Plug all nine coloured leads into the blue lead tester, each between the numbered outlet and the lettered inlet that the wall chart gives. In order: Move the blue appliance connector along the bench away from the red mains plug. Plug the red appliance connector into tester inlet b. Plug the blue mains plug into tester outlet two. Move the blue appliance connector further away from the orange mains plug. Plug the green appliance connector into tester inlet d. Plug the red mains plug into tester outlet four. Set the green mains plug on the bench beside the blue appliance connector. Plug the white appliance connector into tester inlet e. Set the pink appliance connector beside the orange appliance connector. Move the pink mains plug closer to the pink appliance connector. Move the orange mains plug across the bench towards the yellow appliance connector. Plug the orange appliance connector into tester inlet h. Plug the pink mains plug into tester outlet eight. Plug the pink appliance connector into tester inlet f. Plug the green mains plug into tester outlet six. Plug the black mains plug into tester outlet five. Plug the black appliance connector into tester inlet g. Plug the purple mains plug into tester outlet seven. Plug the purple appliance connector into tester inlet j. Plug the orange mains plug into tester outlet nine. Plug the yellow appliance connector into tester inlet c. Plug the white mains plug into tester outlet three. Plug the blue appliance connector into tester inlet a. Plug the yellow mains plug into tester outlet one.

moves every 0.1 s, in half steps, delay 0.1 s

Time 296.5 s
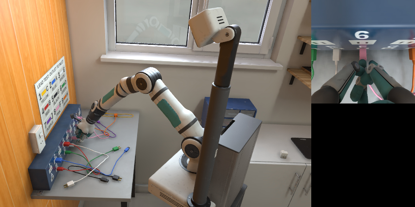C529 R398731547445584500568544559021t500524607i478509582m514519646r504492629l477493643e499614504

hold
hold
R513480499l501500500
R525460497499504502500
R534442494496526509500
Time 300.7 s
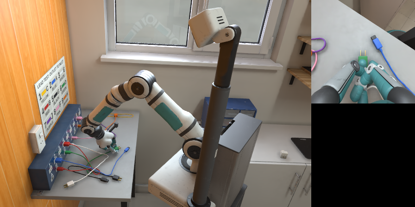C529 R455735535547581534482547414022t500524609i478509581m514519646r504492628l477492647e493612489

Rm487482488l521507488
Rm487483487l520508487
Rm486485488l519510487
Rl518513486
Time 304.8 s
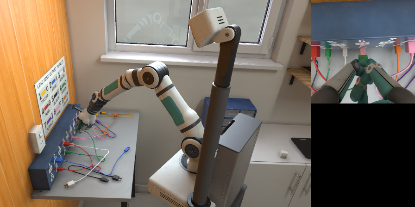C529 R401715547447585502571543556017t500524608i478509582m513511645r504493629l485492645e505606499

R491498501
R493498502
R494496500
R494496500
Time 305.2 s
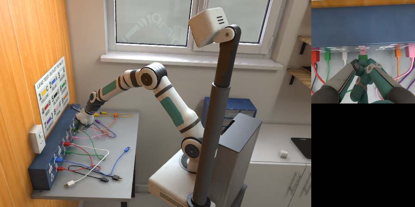C529 R398715547447585503571543556017t500524608i477509581m513511645r504493629l485492645e504607499

R494498500
R496498500
hold
hold
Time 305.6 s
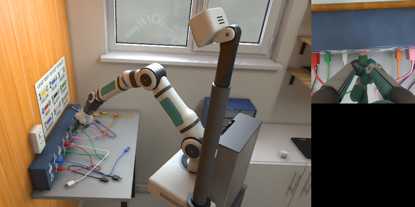C529 R396715547447585503571543556017t500524609i477509581m513512645r504492629l485493645e503608500

hold
R497498501
R496496500501500503500
R496496499499498513500
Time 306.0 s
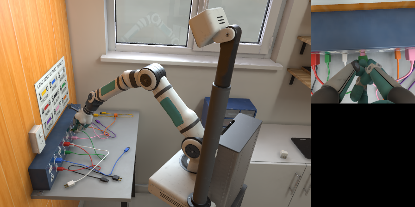C529 R396715547447585503571543556017t500524608i478509581m513512645r504493629l484494645e503608500

R499496497500498523500
R500498500501500526500
R500498500500500523500
R498496499500498523500
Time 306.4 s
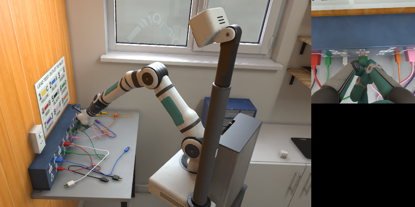C529 R396715547435576502563553556018t500524609i477509581m512514646r504492629l484495645e505607500

R498496499501498524500
R498496499501498526500
R497496501499498525500
R493494502500500517500
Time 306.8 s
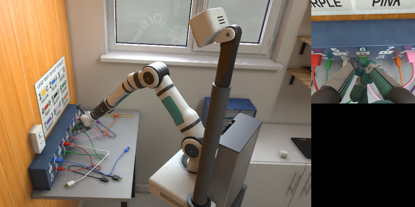C529 R396715547423564501553563557018t500524609i478509581m512514646r504492628l484496645e506607502

R489494502r506495492
R485494501r509492486
R483494500r511490481
R487496499r512491481
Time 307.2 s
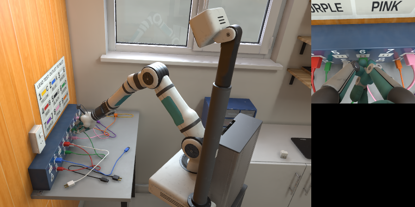C529 R394714547420560501550565557018t500524608i478509581m512514646r505492628l483496645e505608503

Rr512491481
R491496501r508493487l521506487
hold
Rm498498497r503497496l503501496
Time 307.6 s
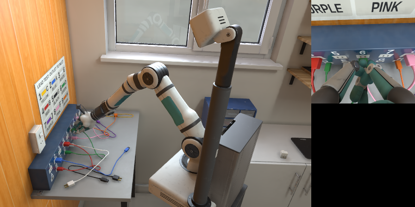C529 R394714547420560502550565557019t500524609i478509580m511515646r505492626l482497645e505608502

Rm506508499l490497499
Rm507508499r504497495l490497499
Rm508509499r507494489l490496498
Rm502502501r508493488l496498501
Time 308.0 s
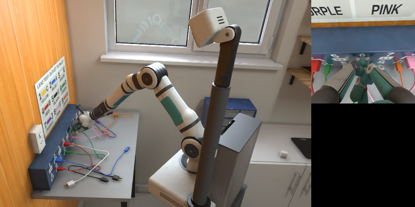C529 R392714547420560502550565557023t500524608i478509581m516521644r504492628l474495644e505608502

Rm498498501r510490482l501500501
Rm497496502r508493487l504500502
Rr505495493l505500502
Rm498499501r504496495
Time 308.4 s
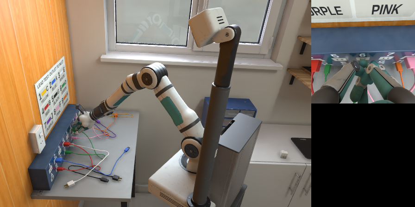C529 R393714547420560502550565557024t500524608i477509581m516521646r505492627l474493645e505608502

Rr504497495
Rr504497495
Rl501499500
hold
R504500500r505496492
R513502501500498496500r508493486
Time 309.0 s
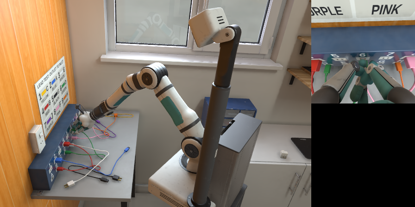C529 R393714547420560502550565557022t500524608i478509581m514520647r504492628l477492646e505608502

R521504502500498489500r510491482
R525504501501498487500
R526504499501496487500r506494491
R526506499501496487500r504496494
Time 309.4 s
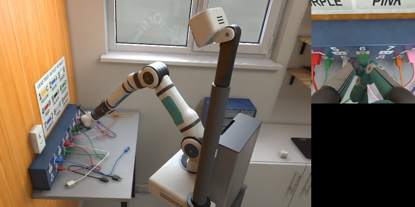C529 R397715547425566500554561558023t500524608i477509580m514520647r505492626l477492646e506607502

R523508500500498489500r504497495
R516504502500498494500r504497495
hold
hold
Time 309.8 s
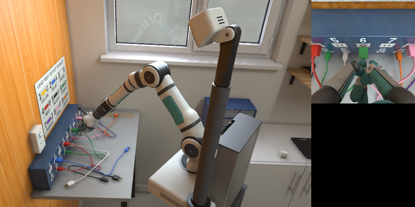C529 R401717547429570499556558559022t500524608i478509581m514520647r504492628l477492646e507606502

Rr504496494
Rm494491500l510504500
Rm490486495l516505494
Rm487482488l521507488
Rm488483486l520506486
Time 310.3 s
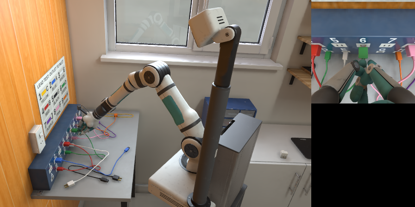C529 R401717547429570499556558559017t500524609i477509581m510513646r504492628l485495645e507606502

Rm489484485l518506485
Rm488485484l518507484
hold
Rm487486484
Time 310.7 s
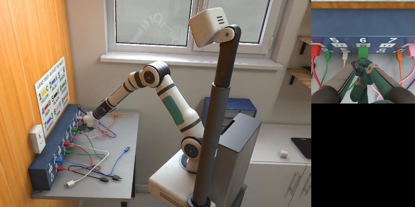C529 R401717547429571499556557559011t500524607i478509581m506505640r504492628l494495639e507606502

Rl517508484
hold
hold
R496496500
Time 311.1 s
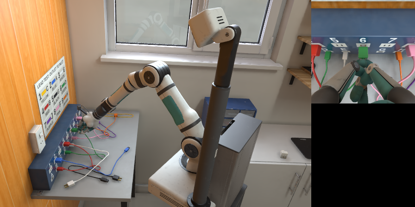C529 R401717547429571499556557559011t500524609i477509581m506504639r505492628l494495639e507606502

R487496499
R483494500m487486484
R477494500500500500500m486487484
R473494498l517508484
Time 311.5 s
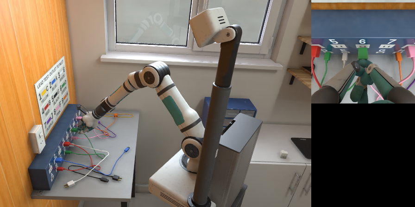C529 R400717548429571499557557559011t500524607i478509581m505505639r504493628l493496638e507607502

R469494497
R465494497l518504484
R460494497
R462496498l520502485
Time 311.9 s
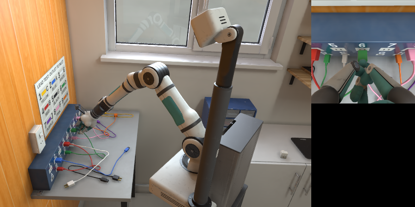C529 R397716548430571499557557559013t500524608i477509581m500510638r504492628l489502638e505608502

R458494497l521502486
R454494497
R449496498
R451498498l519498491
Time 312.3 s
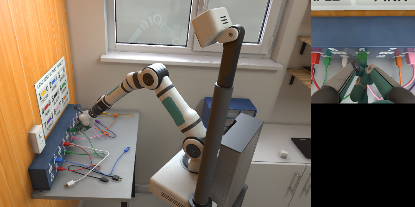C529 R395716548430572499558557559016t500524608i477509581m495515637r504493628l485506636e504609502

R460498497
R477500498
R497504497m500485494
R514504497
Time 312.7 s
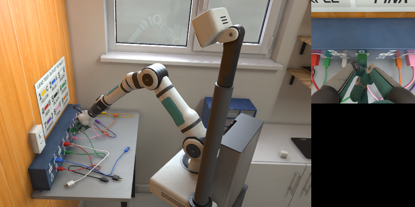C529 R395716548431572499558556559017t500524607i478509581m493515635r504492628l485509635e504609502

R524504499m497487493
R520502497
hold
Rl512503490
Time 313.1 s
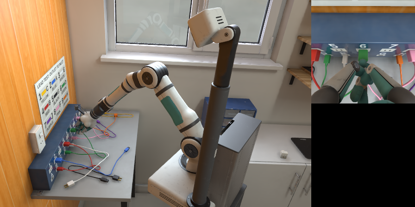C529 R397717547429571499557557559012t500524608i477509581m500509637r505492628l491501636e506607502

R509496499
Rm504498504l503498503
Rm514512509l486492509
Rl486493508
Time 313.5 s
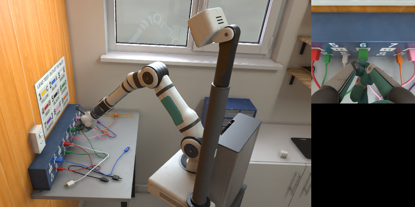C529 R398717547429571499557557559011t500524607i478509581m502508639r504492628l491499638e506607502

Rm509511505
Rm504505502
hold
hold
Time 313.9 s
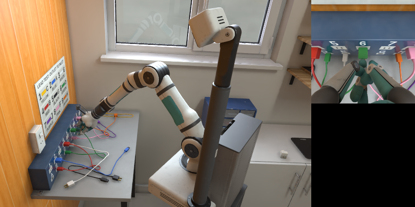C529 R399717547429571499557557559022t500524609i477509581m514520647r504492628l478493646e506606502

Rm500499500
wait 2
R514480497
R530462490502496501500
R549450468513476499500
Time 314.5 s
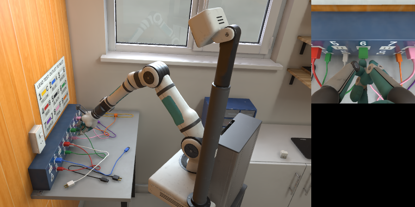C529 R399715547429571499557557559022t500524608i478509581m514519647r504492628l477493646e508605501

R560450446523454496500
R559460435528440494500
R556474434529434492500
R552484437528434494500
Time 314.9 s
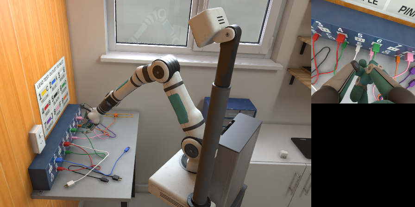C529 R411705536433573490537545581022t500524609i477509581m514519647r504492628l477493646e517596495

R549488440526432493500
R547492441524432492500
R545494445524432494500
R543496446522430493500
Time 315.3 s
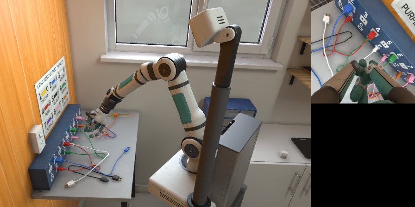C529 R421703522446580475493525596022t500524608i478509581m514519647r504492628l477493646e522592490

R542498448520430493500
R539500449520430493500
R539498449518430492500
R539500449516430491500
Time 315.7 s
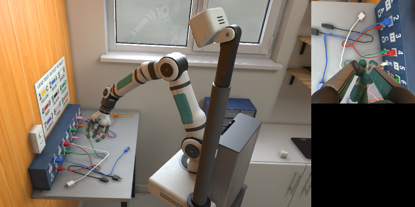C529 R431703510466588465445511583022t500524608i477509581m514519647r504492628l477493646e523591487

R538502451514430491500
R537506450513430488500
R537508450511432487500
R537512450510432485500
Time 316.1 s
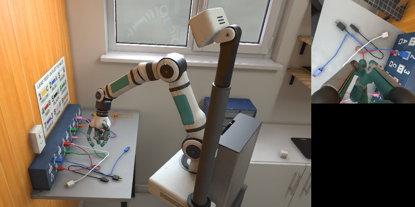C529 R439704498492593465411509544022t500524609i477509581m514519647r504492628l477493646e521591483

R538516451508430484500
R537524450505432481500
R536532452504434478500
R534544457504436474500
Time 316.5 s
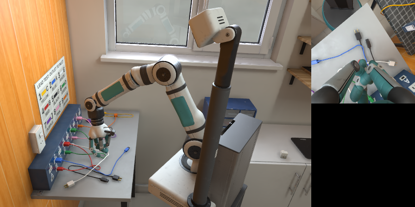C529 R448708487521594475402520494022t500524608i478509581m514519647r504492628l477493646e516592478

R531554465503440471500
R523552479500456477500
R514544491499476485500
R509524499498490493500
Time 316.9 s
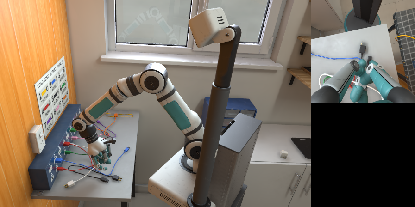C529 R454719480547588491419538455022t500524609i477509581m514519647r504492628l477493646e504600474

hold
hold
hold
R511510498502500501500
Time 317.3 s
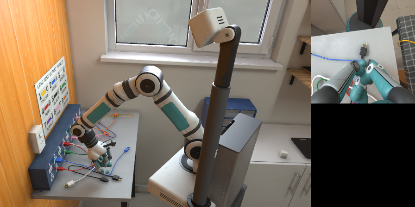C529 R455722480550586493423540451022t500524608i478509581m514519647r504492628l477493646e501602474

R521522495
R530532494
R532540495501498503500
R525538497
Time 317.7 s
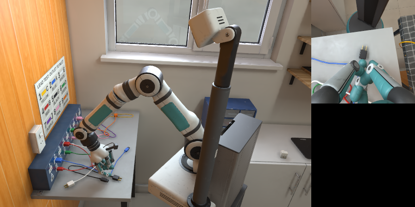C529 R459727479550586494423541451022t500524609i477509581m514519647r504492628l477493646e500602474

R518532498
R511524500500500500500
R506514500
hold
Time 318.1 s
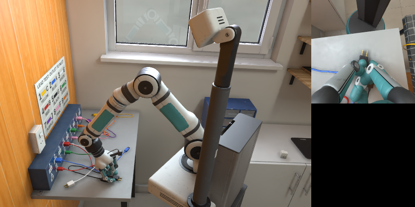C529 R463735479549587494423541450022t500524608i478509581m514519647r504492628l477493646e498604474

R504500500
hold
hold
Rm494492500l510503500
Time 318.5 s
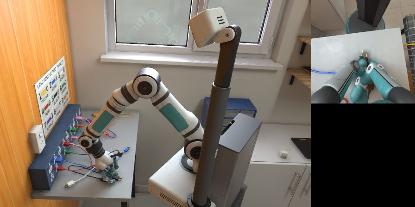C529 R463736478549587494423540450022t500524609i477509581m514519647r504492628l477493646e498604474

Rm489485492l517506493
Rm487483488l521507488
Rm486483487l520508487
Rm485487489
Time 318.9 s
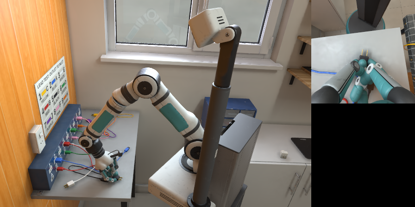C529 R463736478549587494423541450018t500524608i478509581m513512646r504492628l484492645e498604474

Rm483488489l517510489
hold
hold
Rl517509489
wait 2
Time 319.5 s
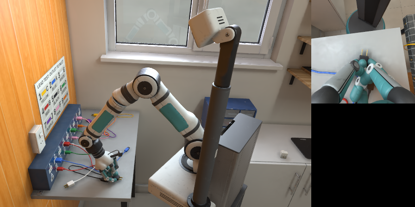C529 R463736478549587494423541450018t500524609i477509581m514512646r504492628l485492645e498604474

R499476497
R496452494501496503500
R491438495505476515500
R489432496511454526500
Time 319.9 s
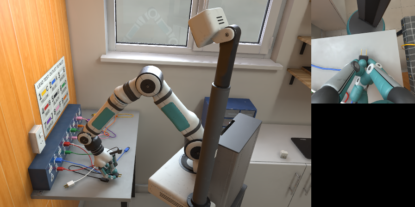C529 R462729478548588497424539448017t500524608i477509581m513512646r504493629l485492645e501601473

R485434501514442531500
R480440507514438531500
R476444512514438531500
R475448516516438530500
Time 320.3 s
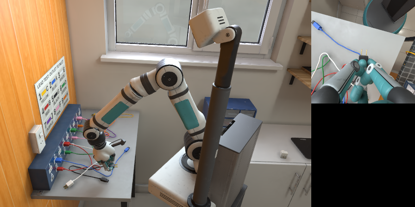C529 R457716479521595522445530422017t500524609i477509581m513512646r504492628l485492645e518590466

R473454520518436526500
R472456528519436522500
R473460537520434521500
R474466546523434518500
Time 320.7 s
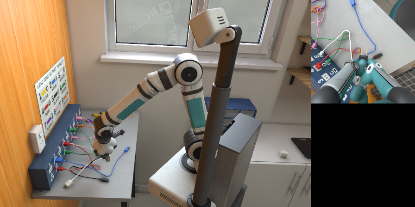C529 R449706485488592537482535408017t500524607i478509581m513512646r504493629l485492645e534585465

R475474553525436514500
R473480558526436510500
R473486565528434506500
R472490566527434502500
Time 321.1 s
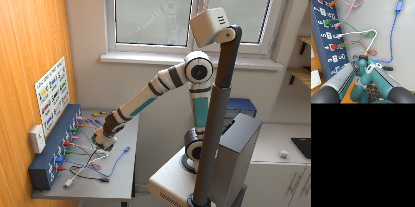C529 R442700497460582541524552418017t500524608i477509581m513512646r504493629l485492645e544583467

R470496568527436497500
R467500569527436496500
R464506570528434494500
R465510568527434491500
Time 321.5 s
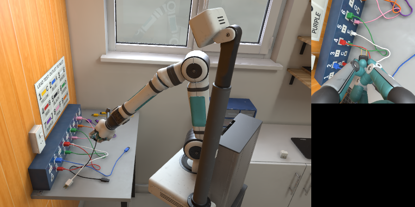C529 R434700511443576532559565452017t500524609i477509581m513512646r504492628l485492645e543583470

R461512562523438490500
R459512557521440489500
R453514550521438489500
R447518544521436489500
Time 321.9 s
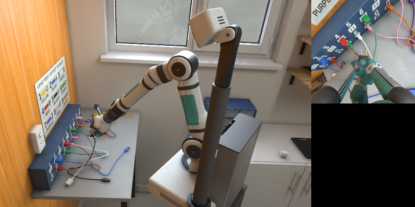C529 R425704523438577516578563498017t500524608i477509581m513512646r504493629l485492645e532586478

R441524535521434489500
R438528527521434489500
R442528518521440491500
R451528511516450493500
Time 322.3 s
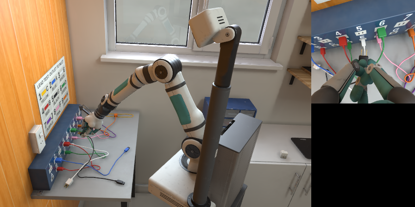C529 R411710530442581498572552546017t500524609i477509581m513512646r504492628l485492645e518594489

R466522506510466495500
R480514503508480497500
R492506499504490500500
R498500499
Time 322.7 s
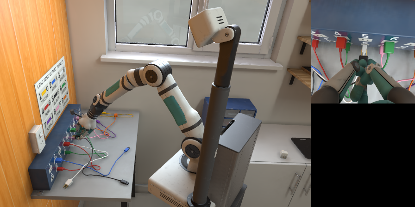C529 R404715531447584491561545566017t500524607i478509581m513512646r504493629l485492645e509601494

hold
hold
R492496499502502490500
R482496497504504480500
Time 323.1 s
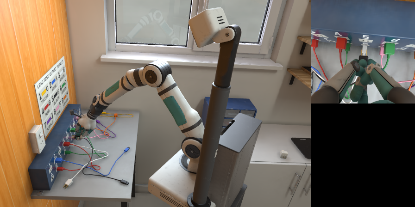C529 R404715531447585492561545566017t500524608i477509581m513512646r504493629l485492645e508602495

R477496498503504482500
R483496500502504488500
R489496500503502493500
R491496501
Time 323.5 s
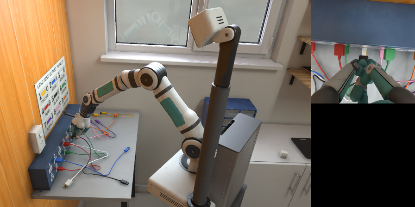C529 R399715531458591495567535565017t500524609i477509581m513512646r504492628l485492645e503605494

R493498502
R494498500
R492498499
R494498500
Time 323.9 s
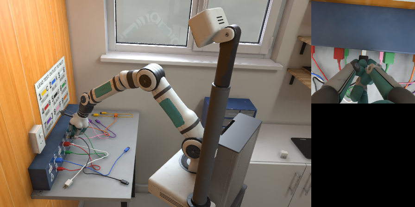C529 R397715531459591495568534565017t500524608i477509581m513512646r504493629l485492645e502606494

hold
R498496499
hold
hold
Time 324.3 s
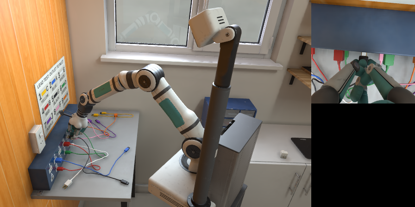C529 R396715531459591495568534565017t500524609i477509581m512513646r504492628l484493645e501607494

R497496501
R496496500499500504500
R498496499498500516500
R500496500498500527500
R502496501497500529500
